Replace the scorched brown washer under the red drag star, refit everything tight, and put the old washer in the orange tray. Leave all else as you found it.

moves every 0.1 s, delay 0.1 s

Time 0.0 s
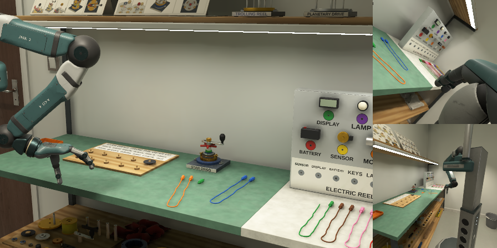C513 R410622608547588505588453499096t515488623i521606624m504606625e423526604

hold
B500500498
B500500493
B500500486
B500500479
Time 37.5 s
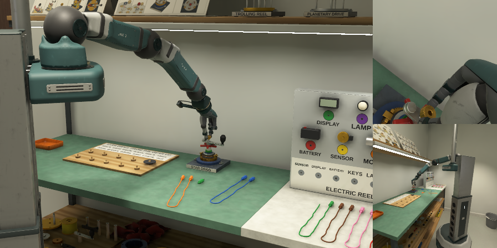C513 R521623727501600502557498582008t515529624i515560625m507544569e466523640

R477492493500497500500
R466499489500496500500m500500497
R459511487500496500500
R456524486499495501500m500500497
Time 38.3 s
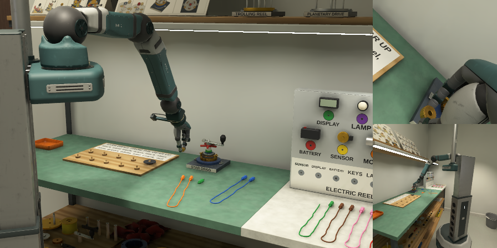C513 R493636718501600502547498588008t515529624i516560625m507544563e459510645

R491531498t502508498i501493498m500501499
R495520499
R497509500500500500500
R499502500
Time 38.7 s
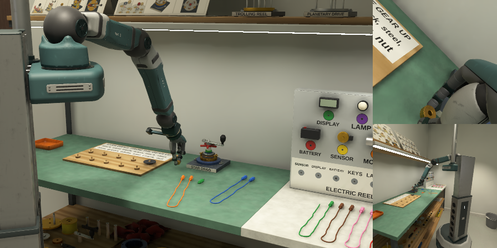C513 R490648717501600502546498589008t516529624i516560625m507545563e457522645

hold
hold
R501505500
R501510500
R501511500
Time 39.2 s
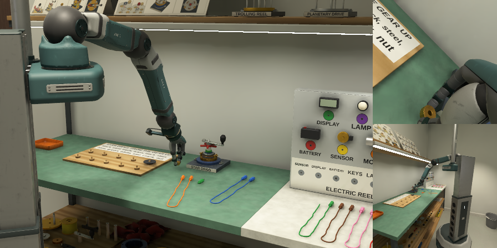C513 R490649717501600502546498589008t516529624i516560626m507545563e457524645

R500509501t501506499i501494499
R500506500t500502500i500498500
Rt500499500i500501500
Rt500497500i500503500
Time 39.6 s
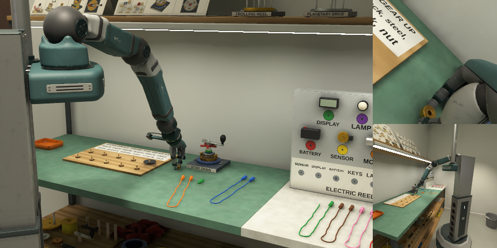C513 R490653718501600502546498589009t516529624i515561626m507545563e457529644

Rt500495499i500505499
Rt500494500i500509499m500499505
Rt500498500i500506499m500499504
Ri500504500m499499508
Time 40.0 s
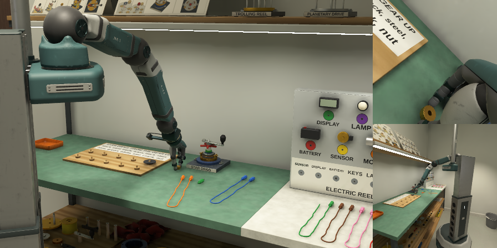C513 R490653717501600502546498589016t515524624i515566625m507545563e457529644

R500498500t500496500i500506500m499499507
R500491500m500500506
R501482500m500500502
R505469500m500500502
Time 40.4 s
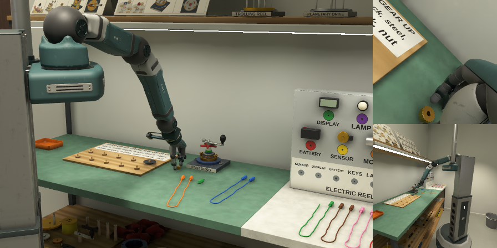C513 R490652717501600502546498589022t515521624i516573625m506543572e457527644

R510459500500501500500
R518452501500503500500
R526449501500504500500
R535451501500505500500
